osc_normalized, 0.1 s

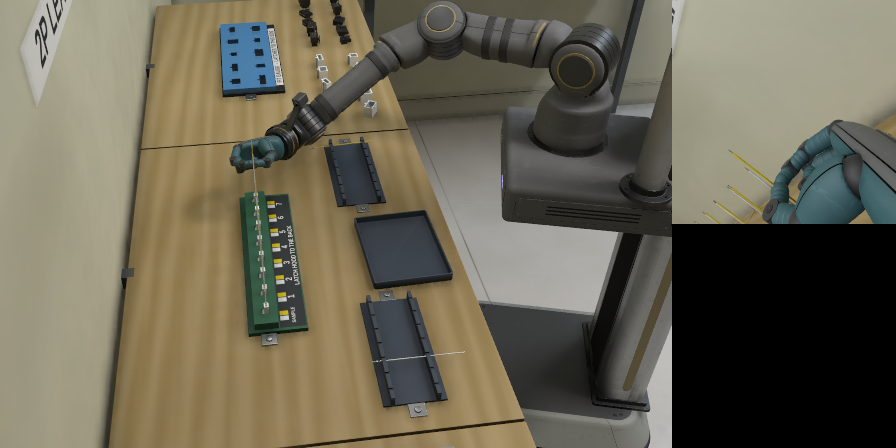R 603 274 920, -28 95 16, 96 29 -4, 0, tips 15 34 90, 16 43 91, 6 36 56. Base. Camera 300 1287 1647, 12 -77 -63, -99 -16 0

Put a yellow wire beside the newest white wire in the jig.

[0.000, 0.001, -0.012, 0.000, 0.000, 0.000, 1.00, 0.000, 0.000, 0.000, 0.000, 0.000, 0.000, 0.000, 0.000, 0.000, 0.000, 0.000, 0.000]
